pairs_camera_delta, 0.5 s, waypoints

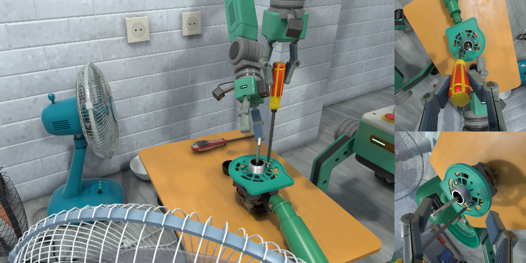R 134 5 804, 3 96 -29, 50 24 83, 80. L 167 -111 697, -1 88 47, -98 8 -18, 24. Base. Camera 788, 0 -89 -46

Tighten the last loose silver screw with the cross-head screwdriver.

R: position x=+0 y=+0 z=+0 rotation rx=-0.1 ry=+0.0 rz=+0.0 | L: position x=+1 y=+4 z=+1 rotation rx=+0.1 ry=+16.3 rz=+8.5 grip=-24 | base forward=+0 left=+0 turn_left=+0.0
